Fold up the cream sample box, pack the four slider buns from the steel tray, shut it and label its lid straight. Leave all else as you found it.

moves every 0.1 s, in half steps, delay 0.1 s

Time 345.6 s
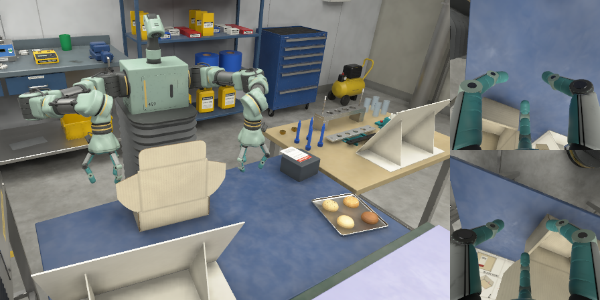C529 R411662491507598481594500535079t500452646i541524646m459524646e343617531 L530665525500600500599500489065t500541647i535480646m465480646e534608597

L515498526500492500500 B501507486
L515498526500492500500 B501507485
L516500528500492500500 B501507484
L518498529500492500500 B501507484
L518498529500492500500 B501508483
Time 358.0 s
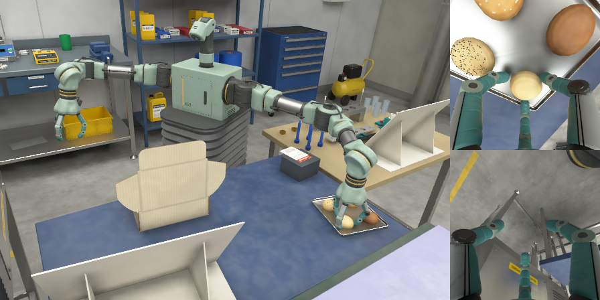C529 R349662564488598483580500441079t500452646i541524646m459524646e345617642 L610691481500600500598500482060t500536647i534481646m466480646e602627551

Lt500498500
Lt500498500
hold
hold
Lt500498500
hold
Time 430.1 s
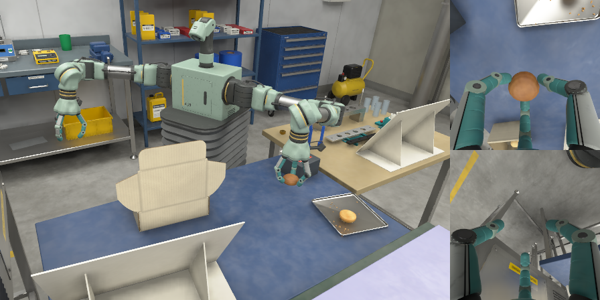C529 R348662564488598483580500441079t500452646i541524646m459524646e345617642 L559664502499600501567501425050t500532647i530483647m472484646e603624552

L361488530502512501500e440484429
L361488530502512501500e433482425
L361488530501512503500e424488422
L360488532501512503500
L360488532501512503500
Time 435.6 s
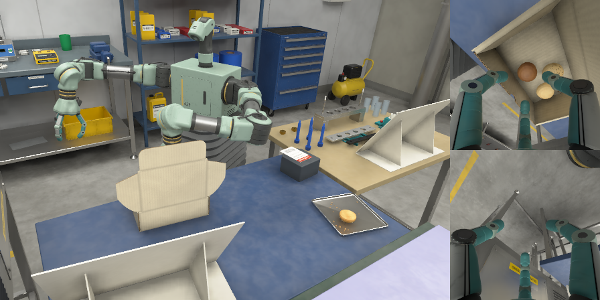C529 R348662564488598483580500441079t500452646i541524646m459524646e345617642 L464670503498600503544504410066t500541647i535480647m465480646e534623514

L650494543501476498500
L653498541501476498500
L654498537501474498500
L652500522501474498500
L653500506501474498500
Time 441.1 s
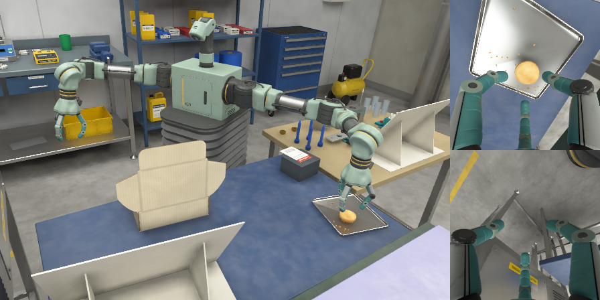C529 R349662564488598483580500441079t500452646i541524646m459524646e345617642 L613677487500600500596500473066t500541647i535480647m465480646e606624557

hold
hold
hold
hold
hold
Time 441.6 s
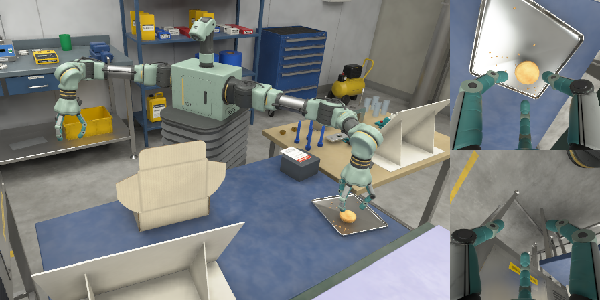C529 R349662564488598483580500441079t500452646i541524646m459524646e345617642 L613677487500600500596500473066t500541647i535480647m465480646e606624557

hold
hold
hold
hold
hold
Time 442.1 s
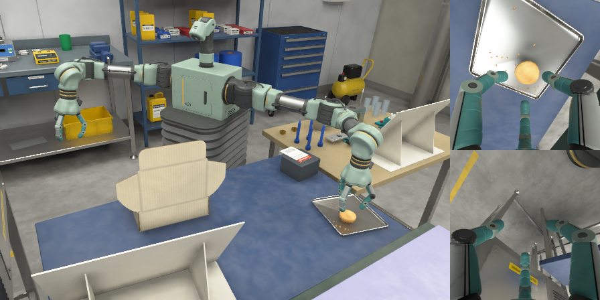C529 R349662564488598483580500441079t500452646i541524646m459524646e345617642 L613677487500600500596500473066t500541647i535480647m465480646e606624557

hold
hold
hold
hold
hold
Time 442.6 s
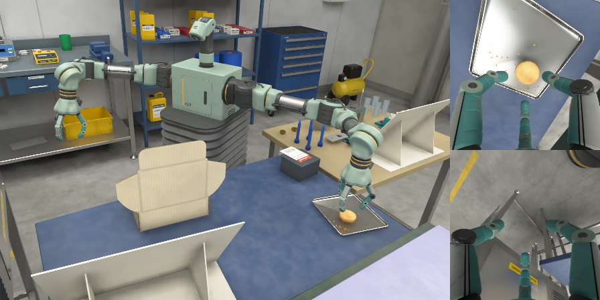C529 R349662564488598483580500441079t500452646i541524646m459524646e345617642 L613677487500600500596500473066t500541647i535480647m465480646e606624557

hold
hold
hold
hold
hold
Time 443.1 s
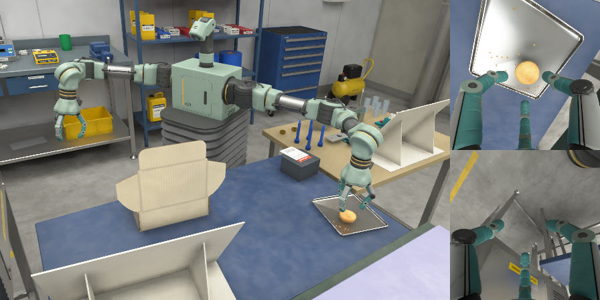C529 R349662564488598483580500441079t500452646i541524646m459524646e345617642 L613677487500600500596500473066t500541647i535480647m465480646e606624557

hold
hold
hold
hold
hold
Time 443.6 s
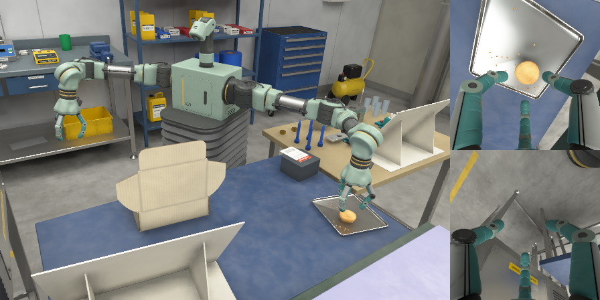C529 R349662564488598483580500441079t500452646i541524646m459524646e345617642 L613677487500600500596500473066t500541647i535480647m465480646e606624557

hold
hold
hold
hold
hold
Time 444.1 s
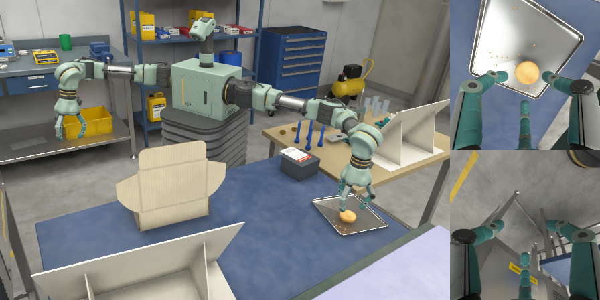C529 R349662564488598483580500441079t500452646i541524646m459524646e345617642 L613677487500600500596500473066t500541647i535480647m465480646e606624557

hold
hold
hold
hold
hold
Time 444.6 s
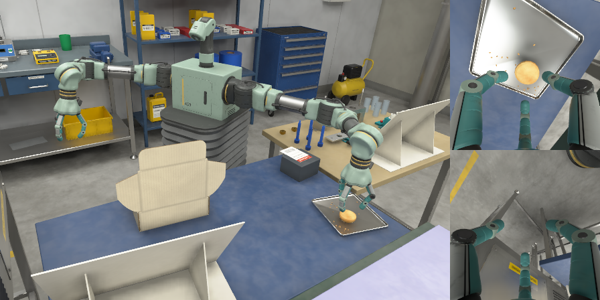C529 R349662564488598483580500441079t500452646i541524646m459524646e345617642 L613677487500600500596500473066t500541647i535480647m465480646e606624557

hold
hold
hold
hold
hold
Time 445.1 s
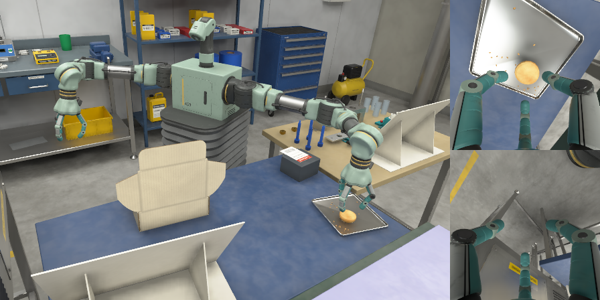C529 R349662564488598483580500441079t500452646i541524646m459524646e345617642 L613677487500600500596500473066t500541647i535480647m465480646e606624557

hold
hold
hold
hold
hold
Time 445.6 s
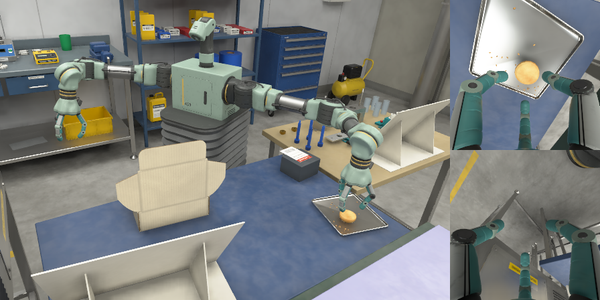C529 R349662564488598483580500441079t500452646i541524646m459524646e345617642 L613677487500600500596500473066t500541647i535480647m465480646e606624557

hold
hold
hold
hold
hold
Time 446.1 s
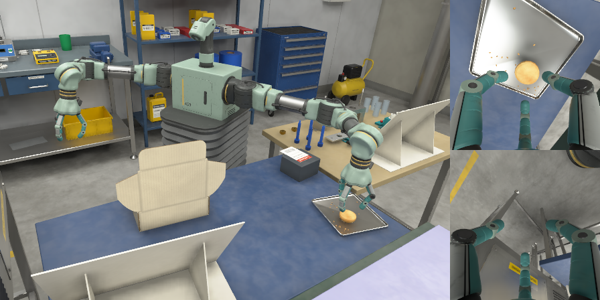C529 R349662564488598483580500441079t500452646i541524646m459524646e345617642 L613677487500600500596500473066t500541647i535480647m465480646e606624557

hold
hold
hold
hold
hold
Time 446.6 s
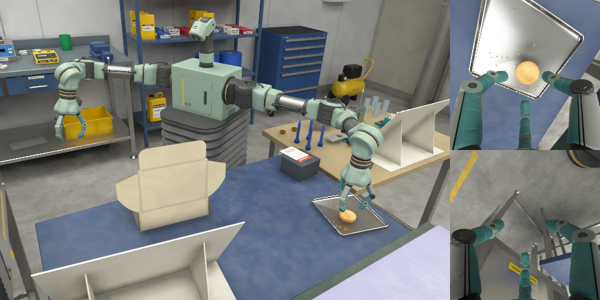C529 R349662564488598483580500441079t500452646i541524646m459524646e345617642 L613677487500600500596500473066t500541647i535480647m465480646e606624557

hold
hold
hold
hold
hold
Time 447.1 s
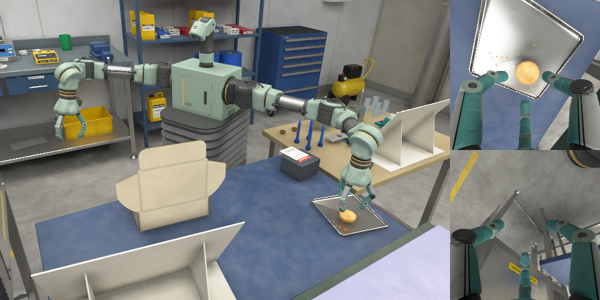C529 R349662564488598483580500441079t500452646i541524646m459524646e345617642 L613677487500600500596500473066t500541647i535480647m465480646e606624557

hold
hold
hold
hold
hold
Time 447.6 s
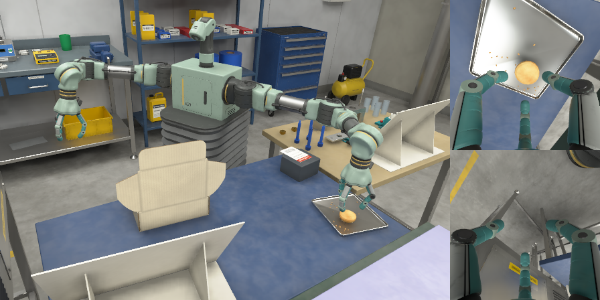C529 R349662564488598483580500441079t500452646i541524646m459524646e345617642 L613677487500600500596500473066t500541647i535480647m465480646e606624557

hold
hold
hold
hold
hold
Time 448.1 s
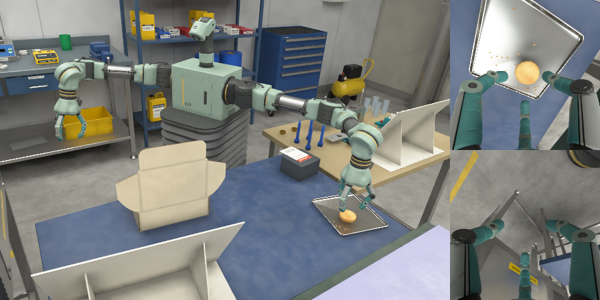C529 R349662564488598483580500441079t500452646i541524646m459524646e345617642 L613677487500600500596500473066t500541647i535480647m465480646e606624557

hold
hold
hold
hold
hold
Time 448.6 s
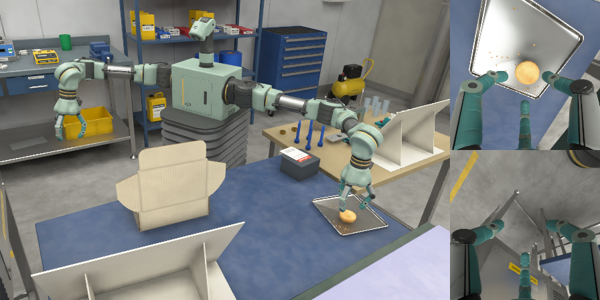C529 R349662564488598483580500441079t500452646i541524646m459524646e345617642 L613677487500600500596500473066t500541647i535480647m465480646e606624557

hold
hold
hold
hold
hold
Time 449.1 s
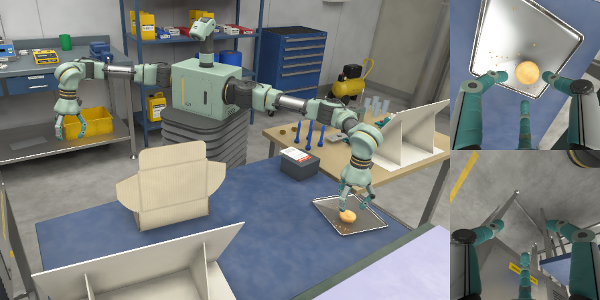C529 R349662564488598483580500441079t500452646i541524646m459524646e345617642 L613677487500600500596500473066t500541647i535480647m465480646e606624557

hold
hold
hold
hold
hold
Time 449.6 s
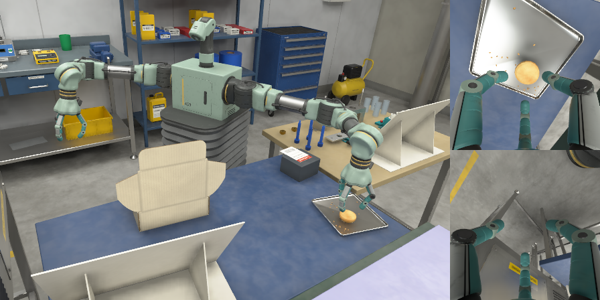C529 R349662564488598483580500441079t500452646i541524646m459524646e345617642 L613677487500600500596500473066t500541647i535480647m465480646e606624557

hold
hold
hold
hold
hold
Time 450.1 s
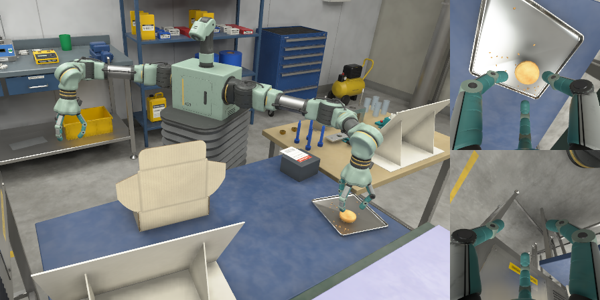C529 R349662564488598483580500441079t500452646i541524646m459524646e345617642 L613677487500600500596500473066t500541647i535480647m465480646e606624557

hold
hold
hold
hold
hold
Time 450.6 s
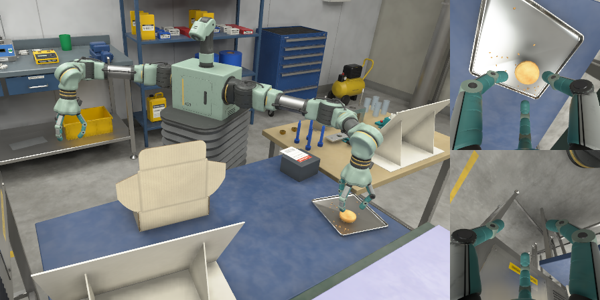C529 R349662564488598483580500441079t500452646i541524646m459524646e345617642 L613677487500600500596500473066t500541647i535480647m465480646e606624557

hold
hold
hold
hold
L501516503
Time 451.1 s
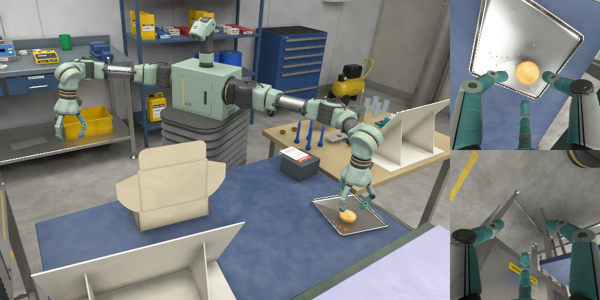C529 R349662564488598483580500441079t500452646i541524646m459524646e345617642 L613677487500600500596500473066t500541647i535480647m465480646e606624557

L504534501
L506546502
L504548501
L501548503
L499544502
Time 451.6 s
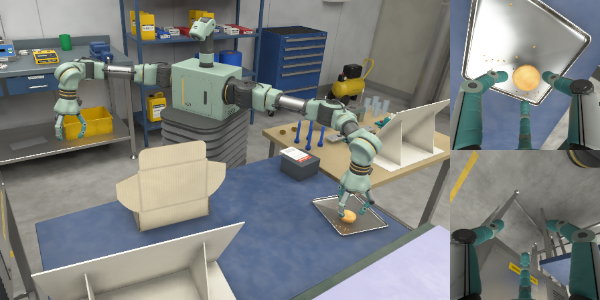C529 R349662564488598483580500441079t500452646i541524646m459524646e345617642 L613684487500600500596500473066t500541647i535480647m465480646e606625557

L499530502
hold
L499504504
hold
hold
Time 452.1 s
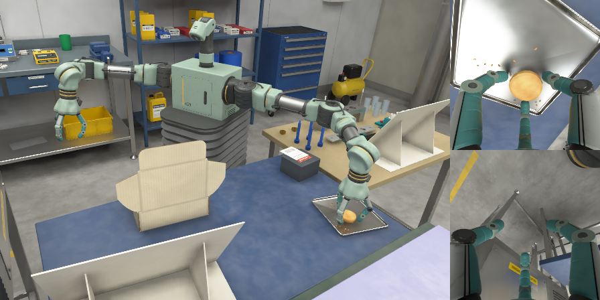C529 R349662564488598483580500441079t500452646i541524646m459524646e345617642 L613690487500600500596500473066t500541647i535480647m465480646e606625557

hold
Lt500497500i497502500m502501500
hold
Lt500497500
Lt500497500i497501500m502501500
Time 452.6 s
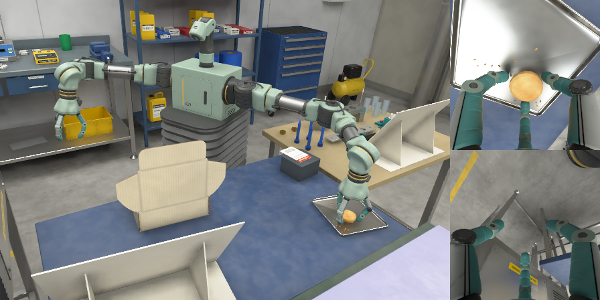C529 R349662564488598483580500441079t500452646i541524646m459524646e345617642 L613690487500600500596500473062t500539647i533481647m466480647e606625557

Lm502501500
hold
Lm502501500
hold
L499496502
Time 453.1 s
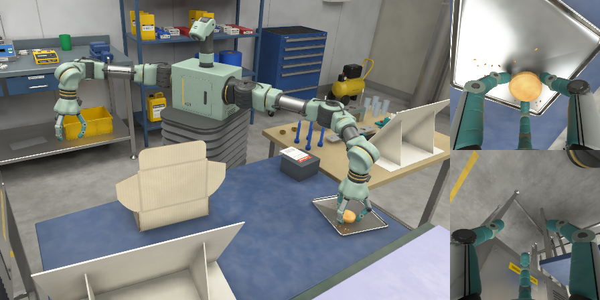C529 R349662564488598483580500441079t500452646i541524646m459524646e345617642 L613690487500600500596500473057t500536647i531482647m468482647e606625557

hold
hold
Lt500497500i498502500m502501500
hold
Li498502500
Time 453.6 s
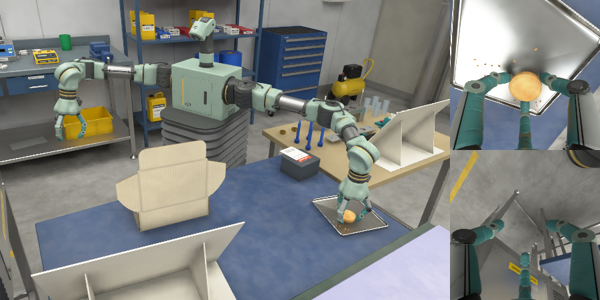C529 R349662564488598483580500441079t500452646i541524646m459524646e345617642 L613690487500600500596500473054t500535647i530482647m469482647e606625557

Lt500498500i498501500m502501500
hold
hold
hold
hold
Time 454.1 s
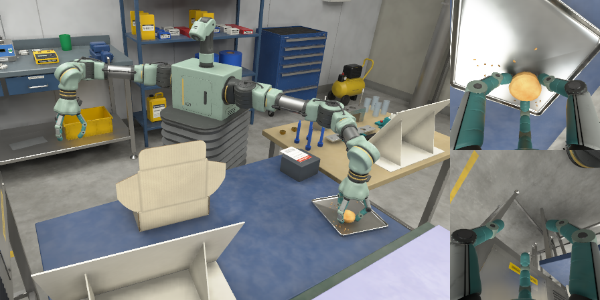C529 R349662564488598483580500441079t500452646i541524646m459524646e345617642 L613690487500600500596500473050t500533647i529483647m471483647e606625557

hold
L499484504
L499470504
L501446503
L499432502
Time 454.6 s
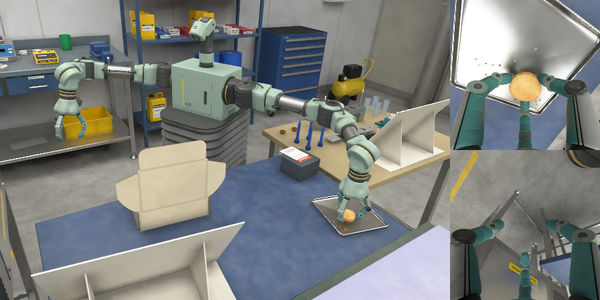C529 R349662564488598483580500441079t500452646i541524646m459524646e345617642 L613687487500600500596500473050t500533647i529483647m471483647e606625557

L499442502
L499464504
hold
hold
hold
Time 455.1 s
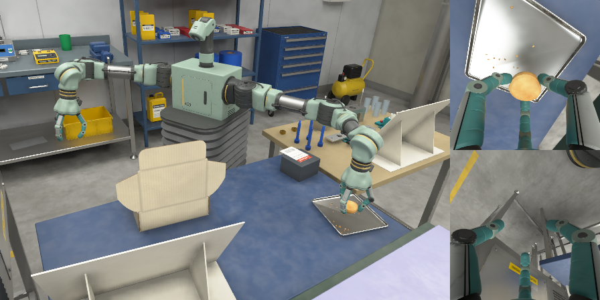C529 R348662564488598483580500441079t500452646i541524646m459524646e345617642 L613680487500600500596500473050t500533647i529483647m471483647e606624557

hold
hold
hold
hold
L494460505
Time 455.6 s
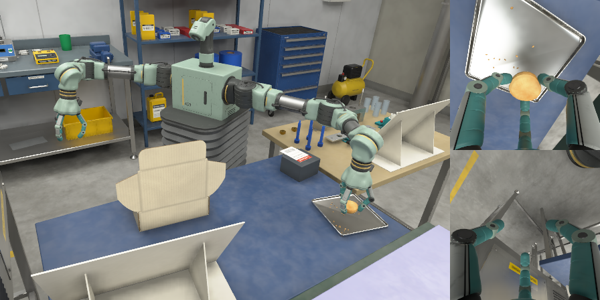C529 R349662564488598483580500441079t500452646i541524646m459524646e345617642 L613679487500600500596500473050t500533647i529483647m471483647e606624557

L483428507
L452420514498496499500
L419436525500494500500
L391460533500494500500
L375474539500492500500
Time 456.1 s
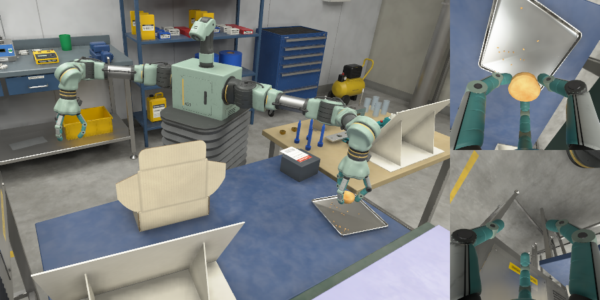C529 R348662564488598483580500441079t500452646i541524646m459524646e345617642 L606669489500600500597500475050t500533647i528483647m471483647e607623559

L368484541500492500500
L367486542500492500500
L367488542501492503500
L365488542501492503500
L365486542501492503500
